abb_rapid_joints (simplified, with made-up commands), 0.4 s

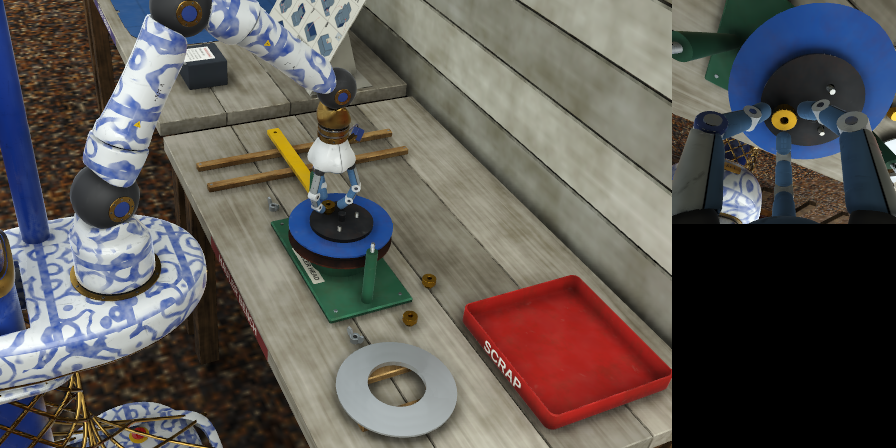R joints -20 23 -19 108 10 50 84, 490 32 141, 0 0 -100, 3 -100 0, 33, tips 0 -24 146, 22 12 147, -22 12 146. Torso joints 495. Base. Camera -60 -1129 1063, 35 71 -61, 91 -40 6
MoveAbsJ [-19.6,23.2,-18.7,108.0,9.5,50.4,84.2], v10, fine, tool0;
g_MoveTo 33.2;
Set_thumb [0.0,-24.2,146.3];
Set_index [21.9,12.0,147.0];
Set_middle [-21.5,11.9,146.5];
Set_torso [495.3];
Set_base [0.0,0.0,0.0];

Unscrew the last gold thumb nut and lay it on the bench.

MoveAbsJ [-29.0,24.9,-30.6,108.0,16.1,51.4,134.3], v150, fine, tool0;
g_MoveTo 32.8;
Set_thumb [0.0,-24.6,146.3];
Set_index [22.6,12.2,146.9];
Set_middle [-21.6,12.0,146.4];
Set_base [-0.1,0.1,0.0];
